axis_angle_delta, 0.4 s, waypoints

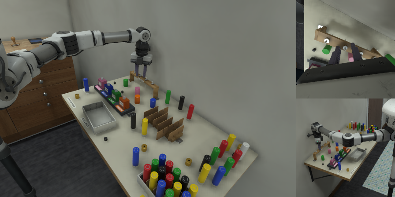R 799 326 85, 0 0 -100, 77 -63 0, 33. Base. Camera 433 -481 521, 39 73 -56, 90 -43 7

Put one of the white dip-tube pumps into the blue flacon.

position: 0.0 0.0 0.0; rotation: 0.03 -0.03 -1.00 0.5; gripper: 0.0
base: 0.0 0.0 0.0
